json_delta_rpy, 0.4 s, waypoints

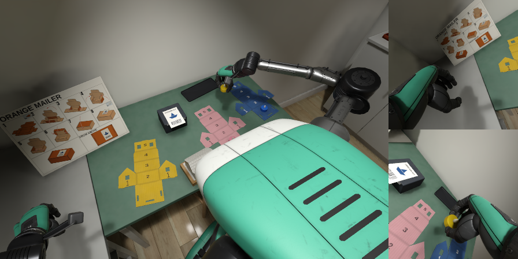R 476 -459 206, 3 -11 -99, 99 -10 4, 28, tips 15 25 124, 21 68 125, 3 68 125, -13 62 122, -27 64 110. L 479 327 243, 13 -2 -99, -98 14 -13, 30, tips 15 -25 124, 21 -69 125, 4 -69 125, -12 -70 122, -27 -72 109. Base. Camera 91 170 861, 40 -44 -80, -75 -66 -2

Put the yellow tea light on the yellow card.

{"right": {"position": {"x": -29.9, "y": 80.0, "z": -75.2}, "rotation": {"roll": 0.0, "pitch": -0.4, "yaw": 17.2}, "grip": 0.14, "thumb": {"thumb_x": 1.1, "thumb_y": 11.6, "thumb_z": -2.4}, "index": {"index_x": -0.4, "index_y": -7.9, "index_z": -1.9}, "middle": {"middle_x": 0.4, "middle_y": -5.0, "middle_z": -1.2}, "ring": {"ring_x": 0.0, "ring_y": 0.3, "ring_z": 0.0}, "little": {"little_x": 0.1, "little_y": 0.4, "little_z": 0.0}}, "left": {"position": {"x": 5.7, "y": -7.6, "z": -48.9}, "rotation": {"roll": -1.4, "pitch": -1.3, "yaw": -19.2}, "thumb": {"thumb_x": 0.0, "thumb_y": -0.1, "thumb_z": 0.0}, "index": {"index_x": 0.0, "index_y": -0.2, "index_z": 0.0}, "middle": {"middle_x": 0.0, "middle_y": 0.1, "middle_z": 0.0}, "ring": {"ring_x": 0.0, "ring_y": 0.1, "ring_z": 0.0}, "little": {"little_x": 0.1, "little_y": 0.1, "little_z": 0.0}}, "base": {"forward": -0.1, "left": 0.1, "turn_left": 0.0}}
